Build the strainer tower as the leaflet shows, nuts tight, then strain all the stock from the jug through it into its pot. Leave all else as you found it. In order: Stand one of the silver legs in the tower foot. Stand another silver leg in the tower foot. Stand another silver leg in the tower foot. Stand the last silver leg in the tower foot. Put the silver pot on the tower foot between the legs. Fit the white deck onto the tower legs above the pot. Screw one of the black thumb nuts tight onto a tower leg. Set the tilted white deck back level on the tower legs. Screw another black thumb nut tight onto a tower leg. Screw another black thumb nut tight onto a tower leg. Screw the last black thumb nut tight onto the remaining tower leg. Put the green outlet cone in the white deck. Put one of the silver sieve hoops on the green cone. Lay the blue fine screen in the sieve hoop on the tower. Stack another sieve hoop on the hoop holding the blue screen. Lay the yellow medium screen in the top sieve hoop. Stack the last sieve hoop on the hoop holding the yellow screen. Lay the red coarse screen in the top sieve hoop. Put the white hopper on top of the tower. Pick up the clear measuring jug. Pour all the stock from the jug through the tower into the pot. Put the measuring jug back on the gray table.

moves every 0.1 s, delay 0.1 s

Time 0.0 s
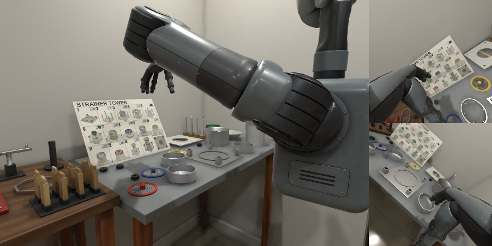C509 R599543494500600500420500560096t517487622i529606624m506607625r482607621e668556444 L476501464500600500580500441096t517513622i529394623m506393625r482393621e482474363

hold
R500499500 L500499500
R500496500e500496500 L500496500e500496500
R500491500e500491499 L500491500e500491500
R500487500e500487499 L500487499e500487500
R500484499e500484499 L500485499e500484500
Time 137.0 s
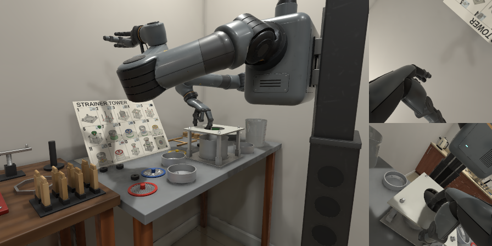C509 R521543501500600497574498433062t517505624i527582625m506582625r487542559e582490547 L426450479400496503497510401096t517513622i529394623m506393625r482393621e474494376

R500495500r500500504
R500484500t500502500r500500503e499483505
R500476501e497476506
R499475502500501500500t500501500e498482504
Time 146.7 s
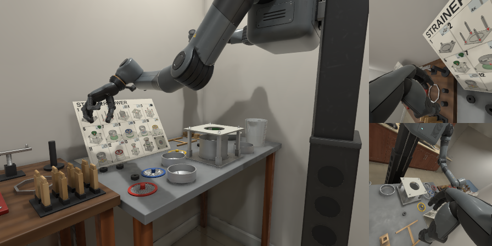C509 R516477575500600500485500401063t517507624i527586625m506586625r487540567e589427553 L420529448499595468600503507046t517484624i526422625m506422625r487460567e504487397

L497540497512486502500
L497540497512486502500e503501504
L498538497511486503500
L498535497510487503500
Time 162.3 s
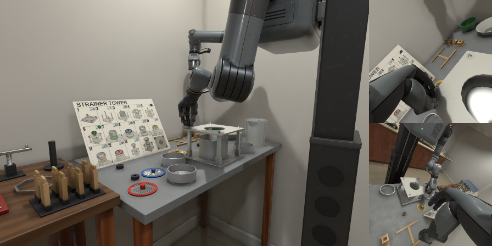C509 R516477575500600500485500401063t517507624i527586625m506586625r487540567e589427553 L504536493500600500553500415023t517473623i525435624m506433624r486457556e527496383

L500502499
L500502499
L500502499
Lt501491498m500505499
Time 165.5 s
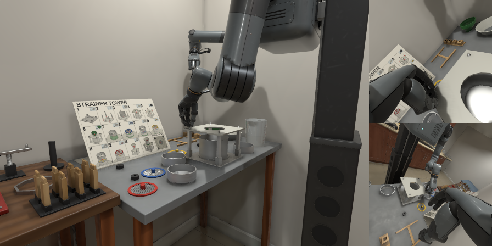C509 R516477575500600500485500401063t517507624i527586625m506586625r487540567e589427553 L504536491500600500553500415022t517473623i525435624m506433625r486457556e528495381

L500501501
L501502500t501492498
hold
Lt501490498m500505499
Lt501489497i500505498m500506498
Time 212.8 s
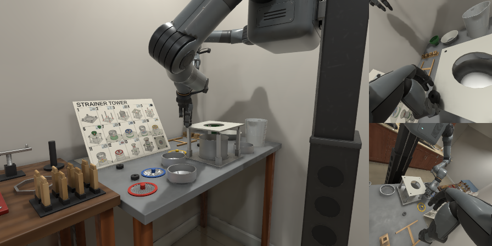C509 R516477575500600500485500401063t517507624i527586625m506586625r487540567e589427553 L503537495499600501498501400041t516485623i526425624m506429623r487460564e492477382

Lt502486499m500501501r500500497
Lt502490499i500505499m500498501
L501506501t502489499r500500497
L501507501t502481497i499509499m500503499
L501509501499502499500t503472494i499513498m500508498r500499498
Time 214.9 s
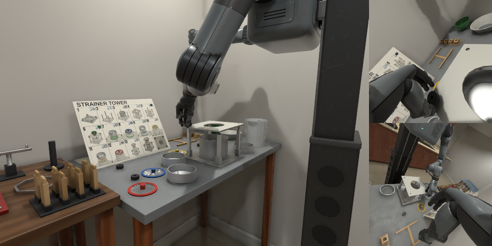C509 R515477575500600500485500401063t517507624i527586625m506586625r487540567e589427553 L501537494499600498545499411039t508482623i526427625m506427625r487460566e507488384

Lt520489500
Lt519488499
Lt518488498
L508503504501501499500t517487498
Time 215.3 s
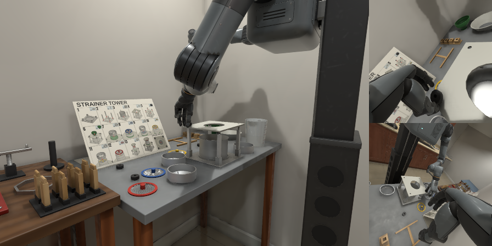C509 R515477574500600500485500401063t517507624i527586625m506586625r487540567e589427553 L500537494498600497544499410039t514483624i526427625m506427625r487460566e507488383

L507502503501504498500
L506500503502503498500t516487498
R503501503 L506498504502501499500t516487497
R502501502 L507495504t514486497
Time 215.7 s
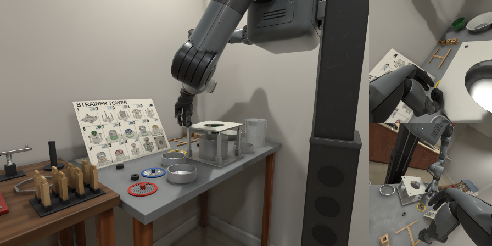C509 R515477575500600500485500401063t517507624i527586625m506586625r487540567e589427553 L500537493498600497539498408038t517482624i526427625m506427625r487460566e505487382

L507492505
L505489505t511485497
L504487505
L504488505t508487497
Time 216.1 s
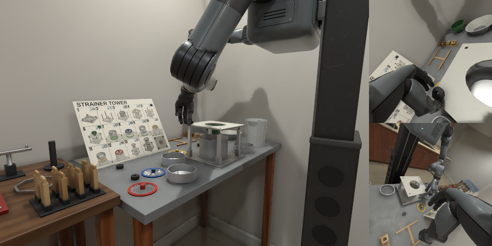C509 R515477575500600500485500401063t517507624i527586625m506586625r487540567e589427553 L500534493498600498539499408036t521480624i526427625m506427625r487460566e504486382

L503491504t505489498
L501495502t500495499
Lt491507502
R499499498 L499500498t490511502
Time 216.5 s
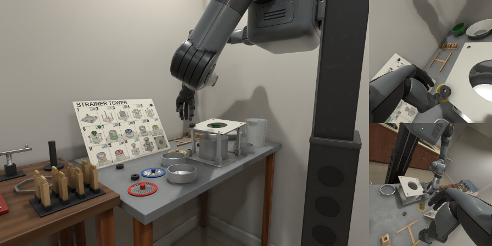C509 R516478576500600500485500401063t517507624i527586625m506586625r487540567e590427553 L502530495499600499539499408024t528468621i526427625m506427625r487460566e504486383

Lt491510502
hold
Lt498502500
Rt500499500i500501500m500502500
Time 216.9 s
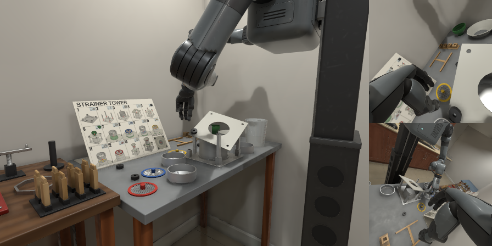C509 R516477575500600500485500401063t517507624i527586625m506586625r487540567e589427553 L501530494499600499540499408035t517478624i526427625m506427625r487460566e504486382

R502505494500497499500t500498500i500502500 L497496496
R503510483501494497500 L491490488
R504517472502490495500 L484486477
R505521463503486494500 L479483469
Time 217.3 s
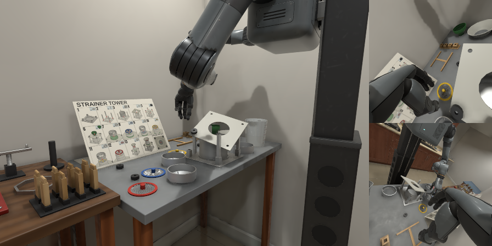C509 R516480572502600500489500401066t517506624i527588625m506588625r487540567e590428553 L499528492499600499540499408035t517479624i526427625m506427625r487460566e503485380

R506524457504484493500 L476484464500500499500
R506525455504484493500 L473486462
R505526455504484494500e498509498 L472489461
R505526455505483494500e493509497 L472490461
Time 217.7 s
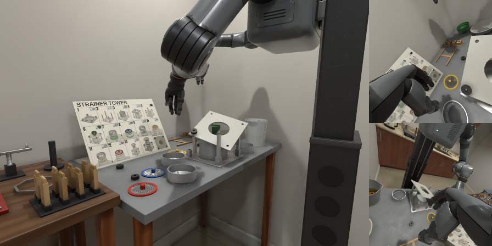C509 R519490554511599508513506401067t517505624i527588625m506588625r487540567e592433553 L489521477499600499540500408035t517479624i526427625m506427625r487460566e500477365

R505526453505483494500e489509496 L472492460
R504525453505484494500 L472493460
R503525452506483495500 L472494461
R502524452507483495500 L474495464500499499500
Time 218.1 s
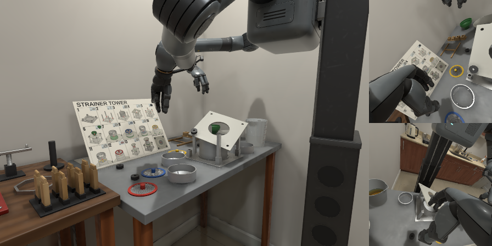C509 R522501535517597519538512408067t517505624i527588625m506588625r487540567e587437551 L476517460499600499540500408035t517479624i526427625m506427625r487460566e499464348

R502524452507483496500 L480497470
R501524451507483496500 L485499478
R501523451507484497500 L491499488
R500522452507484497500 L496500496
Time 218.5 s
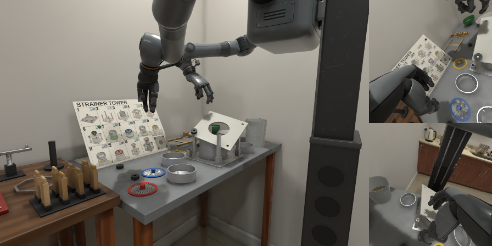C509 R523512514516593534561518423067t517505624i527588625m506588625r487540567e577444546 L467516446499600499540500408035t517479624i526427625m506427625r487460566e500451339

R499520454506484498500e466508475 L499500499
R498518456506485499500e464498474
R498514465505488499500e471499476
R498510474504491499500e480503480
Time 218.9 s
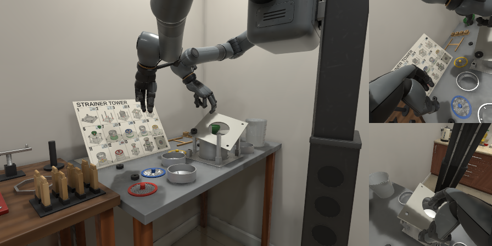C509 R523521494509588547578522442067t517505624i527588625m506588625r487540567e562447535 L466515445499600499540499408035t517479624i526427625m506427625r487460566e500449338

R499505486502495500500 Le498498501
R500501496
hold
L501500501
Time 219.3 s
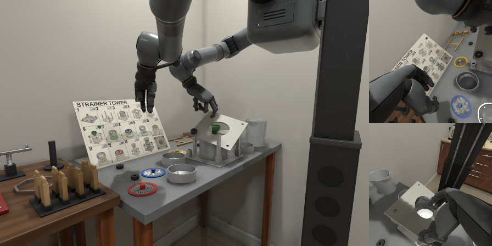C509 R522523487506586551583524450067t517505624i527588625m506588625r487540567e556448529 L466516445499600499540499408035t517479624i526427625m506427625r487460566e500449338

R500500500
hold
hold
hold
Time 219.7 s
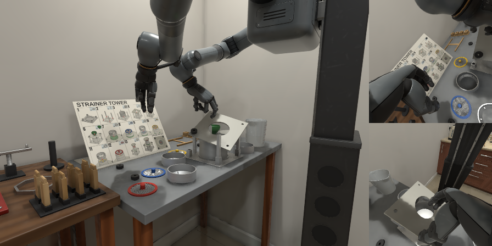C509 R522524487506586551583524450067t517505624i527588625m506588625r487540567e557448529 L466516445499600499540499408035t517479624i526427625m506427625r487460566e500449338

R501509504
R502518507
R502521509
R502520511
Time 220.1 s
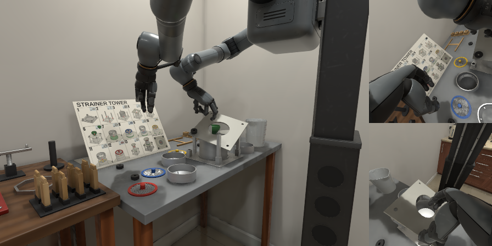C509 R522527488506586551583524450067t517505624i527588625m506588625r487540567e557450529 L466516445499600499540499408035t517479624i526427625m506427625r487460566e500449338

R502519511
R501517510
R501515509
R501512507
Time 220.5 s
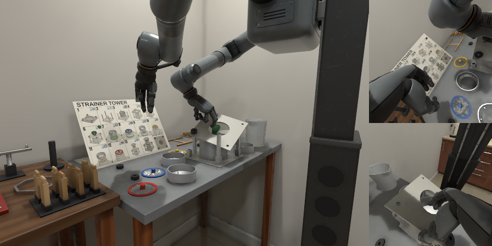C509 R523536493506586551583524450067t517505624i527588625m506588625r487540567e559453529 L466516445499600499540499408035t517479624i526427625m506427625r487460566e500449338

R501506504
hold
R500500500
R500500500501500500500
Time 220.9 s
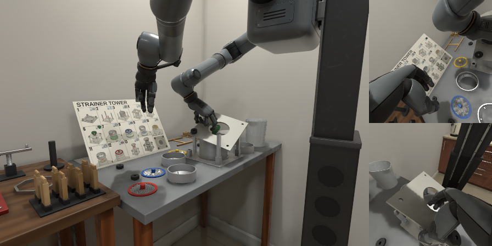C509 R523539495506586551583524450067t517505624i527588625m506588625r487540567e560454529 L466516445499600499540499408035t517479624i526427625m506427625r487460566e500449338

hold
hold
Rt500503500i500499500m500497500
Rt500505500i500497500m500495500
Rt500505500
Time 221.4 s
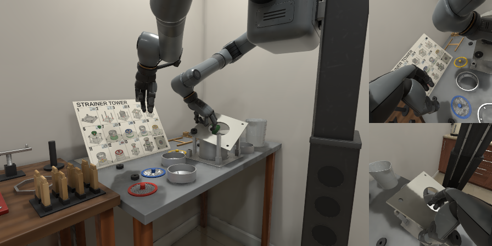C509 R523539495506586551583524450066t517505624i527588625m506588625r487540567e559454528 L466516445499600499540499408035t517479624i526427625m506427625r487460566e500449338

Rt500505500i500497500m500495500
Rt500504500i500497500m500495500
Rt500499500i500496500m500495500
Ri500496500m500494500
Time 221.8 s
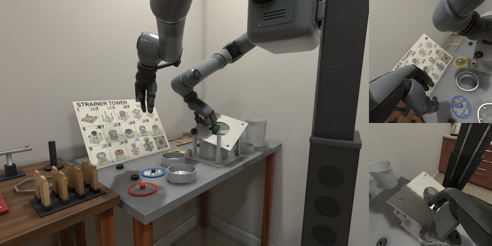C509 R523539495506586551583525450056t517511624i527585625m506581625r487540567e559454528 L466516445499600499540499408035t517479624i526427625m506427625r487460566e500449338

Ri500496500m500499500
Ri500495500
Ri500495499
Ri499494500
Ri500495500
